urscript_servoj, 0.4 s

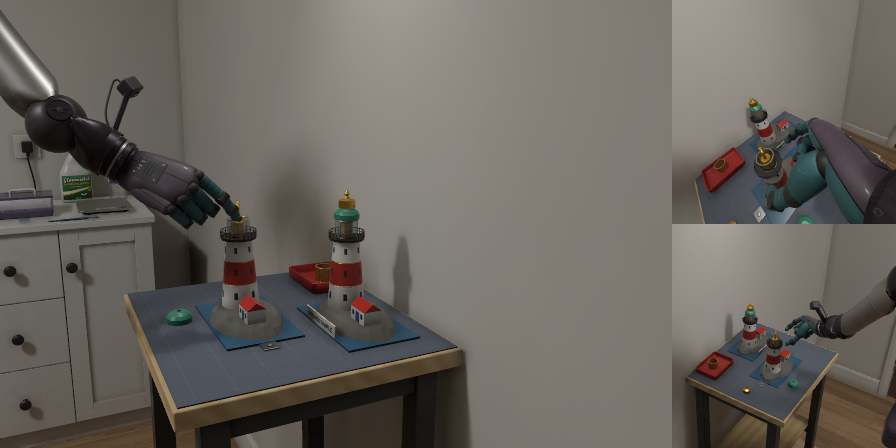R joints -48 32 -52 126 -13 -24 100, 572 22 174, 59 44 -68, 59 -81 -1, 47, tips 15 6 121, 15 92 125, 6 43 74, -10 40 66, -21 39 59. Torso joints 660. Base. Camera 469 -854 346, 31 92 -22, 95 -32 1
servoj([-0.8396, 0.5555, -0.9113, 2.2070, -0.2353, -0.4195, 1.7418])
rq_move(130)
set_thumb([0.015, 0.006, 0.121])
set_index([0.015, 0.092, 0.125])
set_middle([0.006, 0.043, 0.074])
set_ring([-0.010, 0.040, 0.066])
set_little([-0.021, 0.039, 0.059])
set_torso([0.660])
set_base([0.000, 0.000, 0.0000])

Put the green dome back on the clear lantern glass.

servoj([-0.9905, 0.7735, -0.9298, 2.2775, 0.0361, -0.4219, 1.7440])
rq_move(174)
set_thumb([0.015, 0.016, 0.112])
set_index([0.015, 0.077, 0.112])
set_middle([0.006, 0.043, 0.071])
set_ring([-0.010, 0.040, 0.063])
set_little([-0.021, 0.039, 0.057])
